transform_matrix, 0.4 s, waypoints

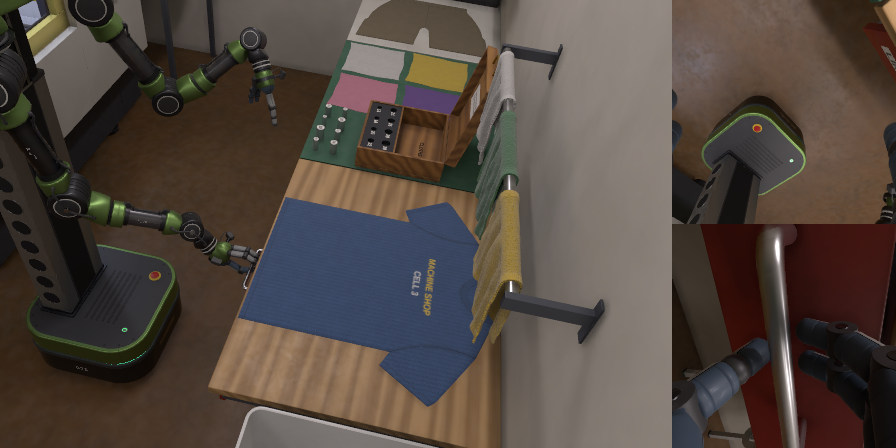R 648 -79 727, 98 -1 -21, 21 0 98, 15, tips 0 -17 146, 12 16 147, -12 16 147. L 535 385 982, 0 0 -100, 70 -71 0, 126, tips 0 75 145, 12 -74 147, -12 -74 147. Base. Camera 1014 -1199 2128, -8 70 -71, 98 20 9
right matrix: 0.010 0.208 0.978 0.648 1.000 0.003 -0.011 -0.079 -0.005 0.978 -0.208 0.727; gripper: 0.015; thumb: 0.000 -0.017 0.146; index: 0.012 0.016 0.147; middle: -0.012 0.016 0.147
left matrix: 0.710 0.704 -0.003 0.535 0.704 -0.710 -0.002 0.385 -0.004 -0.001 -1.000 0.982; gripper: 0.126; thumb: 0.000 0.075 0.145; index: 0.012 -0.074 0.147; middle: -0.012 -0.074 0.147
base: 0.000 0.000 0.000

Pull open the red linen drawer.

right gripper: 0.000; thumb: 0.000 -0.009 0.146; index: 0.012 0.007 0.147; middle: -0.012 0.007 0.147
